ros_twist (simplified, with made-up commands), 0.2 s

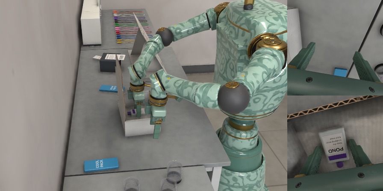R 516 -31 19, 0 1 -100, -8 100 0, 56. L 477 242 116, 8 -1 -100, 0 100 -1, 80. Base. Camera 634 1217 856, -10 -85 -51, -99 11 1

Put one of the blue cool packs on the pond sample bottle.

right_twist: {linear: {x: -0.002, y: 0.001, z: 0.066}, angular: {x: 0.00, y: 0.00, z: 0.00}}
right_gripper: {position: 0.056}
left_twist: {linear: {x: 0.000, y: 0.000, z: 0.000}, angular: {x: 0.00, y: 0.00, z: 0.00}}
left_gripper: {position: 0.080}
cmd_vel: {linear: {x: 0.000, y: 0.000}, angular: {z: 0.00}}
